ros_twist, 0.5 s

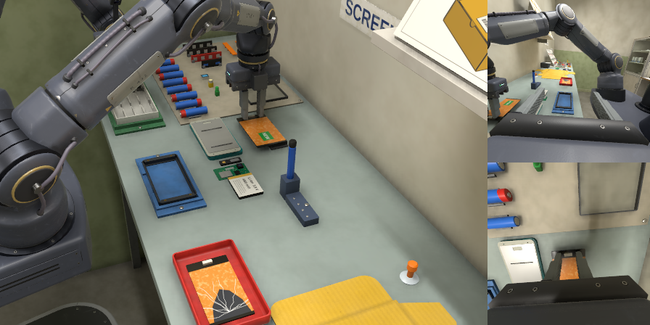R 597 -36 31, 0 0 -100, 98 -21 0, 27. L 371 101 163, -20 -98 0, -98 20 0, 94. Base. Camera -14 -908 640, 46 68 -58, 83 -55 1

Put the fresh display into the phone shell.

right_twist: {linear: {x: 0.000, y: 0.000, z: -0.004}, angular: {x: 0.00, y: 0.00, z: 0.00}}
right_gripper: {position: 0.000}
left_twist: {linear: {x: 0.000, y: 0.000, z: 0.000}, angular: {x: 0.00, y: 0.00, z: 0.00}}
left_gripper: {position: 0.094}
cmd_vel: {linear: {x: 0.000, y: 0.000}, angular: {z: 0.000}}
